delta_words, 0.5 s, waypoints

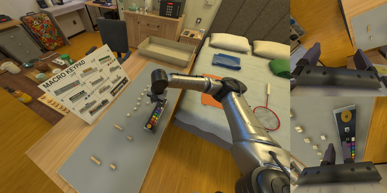R 63 482 313, 0 100 -1, 88 0 -47, 22. L -448 234 -108, 0 100 0, 87 0 50, 94. Base. Head -30 54. Camera 571, 0 81 58, 100 0 0

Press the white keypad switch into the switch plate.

R left 40 down 32 away 41 tipaway 1 ccw 1 L left 1 B500500500 E501500
